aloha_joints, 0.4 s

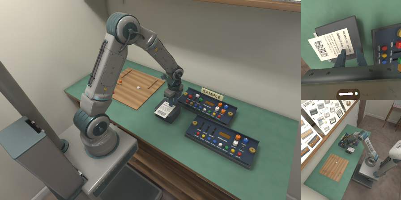R joints 7 32 -12 115 11 35 75, 493 -133 99, -1 0 -100, 98 -21 -1, 27. Torso joints 596. Base. Camera -137 -483 820, 56 46 -69, 59 -81 -6
[0.121, 0.551, -0.217, 2.011, 0.198, 0.606, 1.311, 0.24, 0.596, 0.000, 0.000, 0.000]

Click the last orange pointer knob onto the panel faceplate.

[-0.089, 0.527, -0.156, 2.045, 0.152, 0.581, 1.357, 0.24, 0.596, 0.000, 0.000, 0.000]
